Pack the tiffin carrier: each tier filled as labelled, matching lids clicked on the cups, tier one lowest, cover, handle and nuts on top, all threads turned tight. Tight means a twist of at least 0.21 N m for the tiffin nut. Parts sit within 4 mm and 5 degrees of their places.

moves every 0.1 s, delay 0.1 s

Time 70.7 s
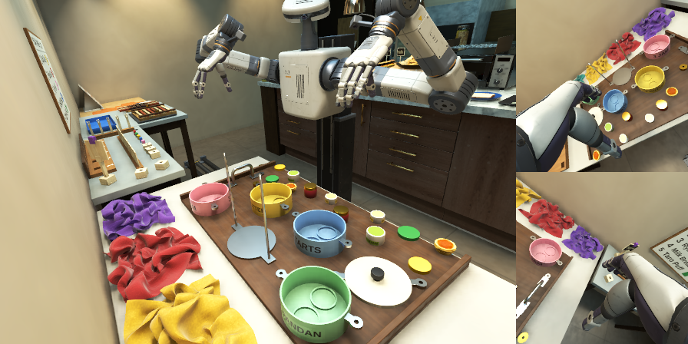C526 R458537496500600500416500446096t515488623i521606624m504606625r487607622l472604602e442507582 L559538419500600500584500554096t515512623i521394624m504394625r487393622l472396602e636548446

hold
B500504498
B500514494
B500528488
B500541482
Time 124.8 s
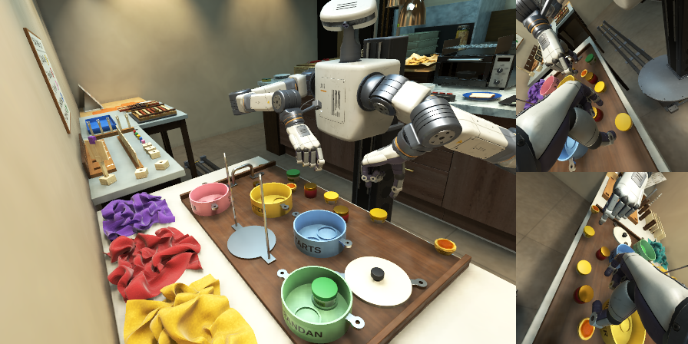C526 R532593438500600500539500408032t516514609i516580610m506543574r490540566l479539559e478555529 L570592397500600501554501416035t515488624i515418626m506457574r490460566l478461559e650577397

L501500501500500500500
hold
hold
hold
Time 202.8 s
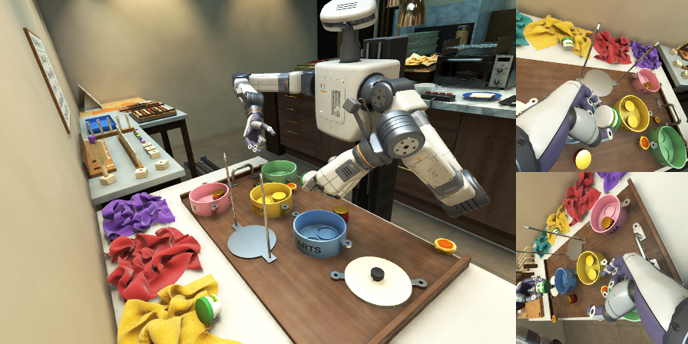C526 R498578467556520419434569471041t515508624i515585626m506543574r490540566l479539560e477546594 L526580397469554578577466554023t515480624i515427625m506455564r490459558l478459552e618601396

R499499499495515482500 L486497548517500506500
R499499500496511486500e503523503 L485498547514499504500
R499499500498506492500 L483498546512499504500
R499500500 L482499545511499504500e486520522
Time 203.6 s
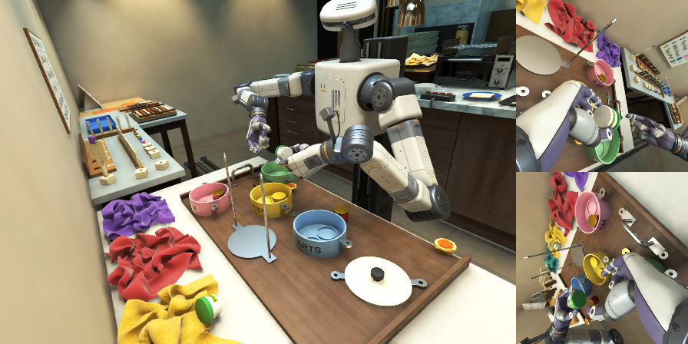C526 R497577466539500408450584479041t515508624i515585626m506543574r490540566l479539560e478557596 L512577434463516591581458540023t514480624i515427625m506455564r490458557l478459552e609618412

L483500537510499504500t502494499
L487500528507499503500
L493500516504500502500e492508515
hold
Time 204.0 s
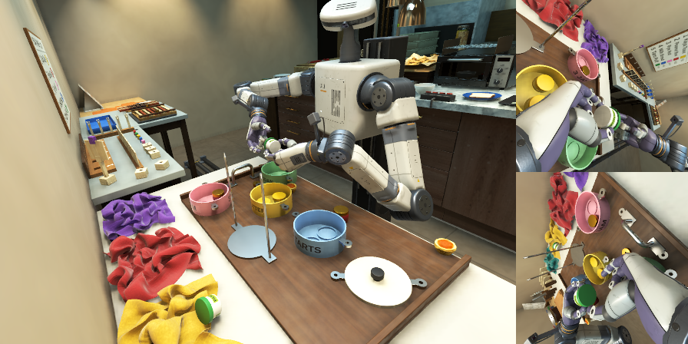C526 R497577466539500408450584479041t515508624i515585626m506543574r490540566l479539560e478557596 L505577449461501592583458536023t515480624i515427625m506455564r490458557l478459552e604624422

hold
L500500499
hold
hold
R504500493498500499500t500501500e499514493
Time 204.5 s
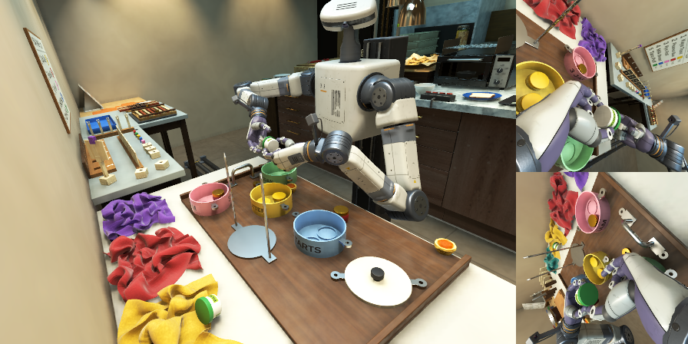C526 R497577466539500408450584479041t515508624i515585626m506543574r490540566l479539560e478557596 L504577450462500592584458535023t515480624i515427625m506455564r490458557l478459552e603626424

R507500485497500499500t500506500i500495500m500500499r500500499l500500499e497525486
R509501481496499498500t500501500i499500500m500500501r500499500l501500500e498532481
R507500482497500499500t500504500i500496500m500500499r500500499l500500499e498526481
R507500484498500499500t500499500i500501500m500500501r500500501l500500501e499523481
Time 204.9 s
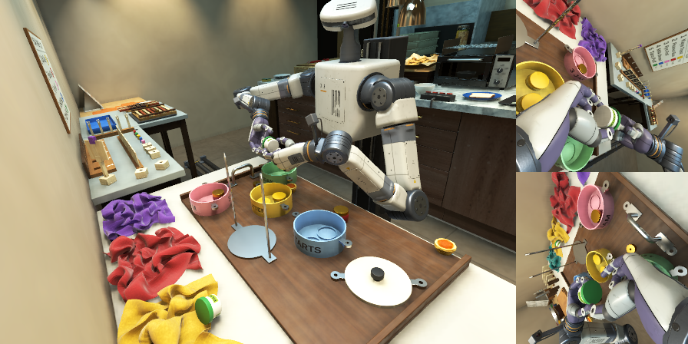C526 R499577462539497408451584476036t515512625i515582626m506543574r490540566l479539559e477564591 L504577450462500592584458535023t515480624i515427625m506455564r490458557l478459552e603626424

R505499487e499517483
R503500492e500511489
Re500503496
hold
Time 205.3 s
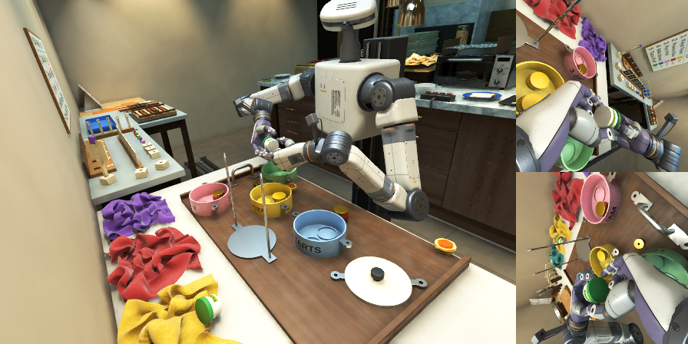C526 R501577456539495408452584475037t515511625i515583626m506543574r490540567l478539560e477571585 L504577450462500592584458535023t515480624i515427625m506455564r490458557l478459552e603626424

hold
hold
Rt500510500i500490500
Rt500504500i500496500m500500499r500500499l501500499
